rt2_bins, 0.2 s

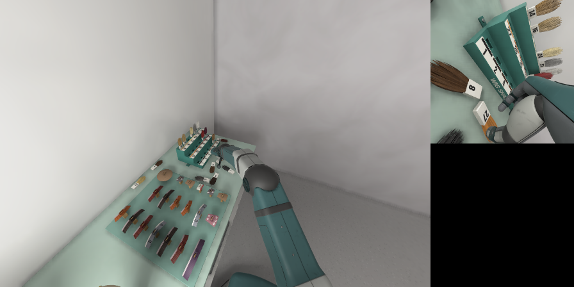R 664 488 40, 48 -14 -87, 28 96 0, 19, tips 15 23 124, 16 71 126, 6 43 74. Base. Head 26 39. Camera 17 210 731, 70 34 -63, 43 -90 0

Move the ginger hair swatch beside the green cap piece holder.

0 128 128 127 128 128 128 204 128 128 128 128 128 128 128 128 128 128 128 128 128 128
